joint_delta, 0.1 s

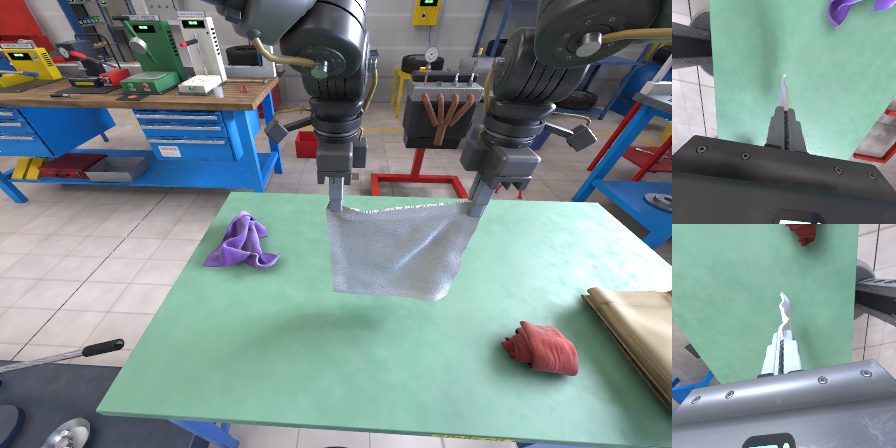R joints 139 28 -121 109 -72 39 78, 477 -235 1111, 0 0 -100, -100 6 0, 3. L joints 142 -6 -126 91 -46 51 -83, 490 -1 1111, 0 0 -100, 100 -6 0, 2. Torso joints 679. Base. Head 0 42. Camera 134 0 1382, 74 0 -67, 0 -100 0

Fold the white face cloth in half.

R500500500500500500498497 L500500500500500500499498 B500500500
